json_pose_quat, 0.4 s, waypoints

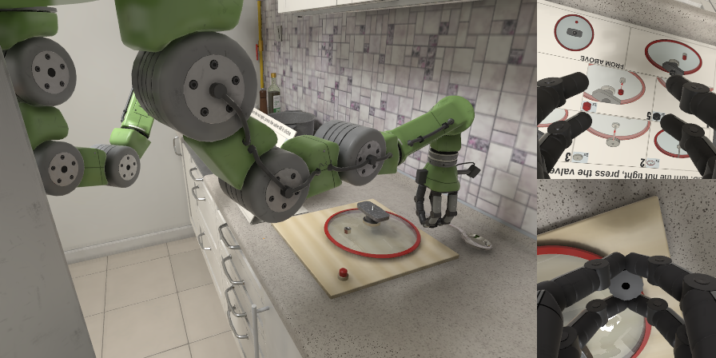R 615 -410 993, 1 -1 -100, -78 -63 -1, 0, tips 19 -7 146, 18 6 145, -18 7 146, -18 -6 145. L 553 242 1134, 44 -18 -88, 37 93 0, 60, tips 18 38 146, 18 -38 146, -18 -38 146, -18 38 146. Base. Camera -212 -498 1429, 76 52 -39, 55 -84 -3
{"right": {"position": [0.615, -0.410, 0.993], "rotation": [0.000, -0.902, 0.432, -0.007], "gripper": 0.000, "thumb": [0.019, -0.007, 0.146], "index": [0.018, 0.006, 0.145], "middle": [-0.018, 0.007, 0.146], "ring": [-0.018, -0.006, 0.145]}, "left": {"position": [0.553, 0.242, 1.134], "rotation": [0.242, 0.180, 0.952, -0.047], "gripper": 0.060, "thumb": [0.018, 0.038, 0.146], "index": [0.018, -0.038, 0.146], "middle": [-0.018, -0.038, 0.146], "ring": [-0.018, 0.038, 0.146]}, "base": [0.000, 0.000, 0.000]}

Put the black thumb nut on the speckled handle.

{"right": {"position": [0.616, -0.336, 1.026], "rotation": [-0.001, -0.998, 0.058, -0.001], "thumb": [0.019, -0.006, 0.146], "index": [0.018, 0.007, 0.145], "middle": [-0.018, 0.005, 0.145], "ring": [-0.018, -0.007, 0.145]}, "left": {"position": [0.553, 0.242, 1.133]}}
